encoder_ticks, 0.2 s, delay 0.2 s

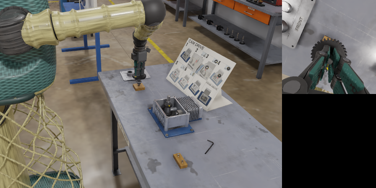R joints 99 3 58 94 -82 -58 -108, 653 190 974, 0 0 -100, 24 -97 0, 9. Torso joints 845. Base. Camera 260 -1306 1757, 22 83 -52, 97 -25 3
3173,2084,2709,3119,1111,1387,822,9,845,0,0,2048

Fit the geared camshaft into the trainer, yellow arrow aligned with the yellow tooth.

3223,2139,2723,3171,1136,1367,924,0,845,0,0,2048
